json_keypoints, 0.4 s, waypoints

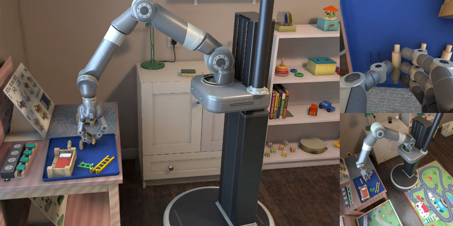R 623 -105 50, -1 0 -100, 100 -9 -1, 13, tips 0 -19 176, 30 17 178, 0 17 178, -30 17 178. Base. Camera 736 1561 933, -25 -87 -42, -96 28 1
{"arm": {"points": [623.9, -105.4, 169.9, 606.6, -103.6, 50.0, 639.2, -106.6, 49.7], "thumb": [0.0, -19.0, 176.0], "index": [30.3, 16.9, 178.0], "middle": [0.0, 17.1, 178.1], "ring": [-30.3, 17.5, 177.5]}, "base": [0.0, 0.0, 0.000]}

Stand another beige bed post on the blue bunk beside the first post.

{"arm": {"points": [607.2, -166.8, 265.8, 602.3, -143.6, 147.8, 621.6, -148.8, 147.6], "thumb": [0.0, -12.3, 173.9], "index": [30.3, 12.7, 176.4], "middle": [0.0, 13.2, 177.0], "ring": [-30.3, 14.5, 176.4]}}
